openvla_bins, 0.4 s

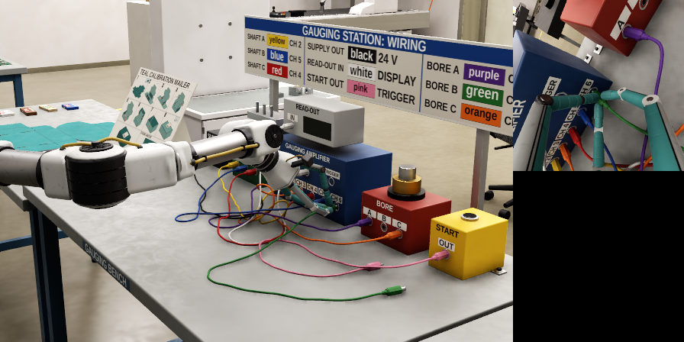R 162 79 1672, 67 49 56, -54 84 -9, 6, tips 0 -5 196, 10 6 198, -10 6 198. Base. Camera 1447, -1 -96 -28

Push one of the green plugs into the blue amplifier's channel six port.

135 125 132 128 128 128 41 128 127 128 129 129 129 127 129 130 128 128 128
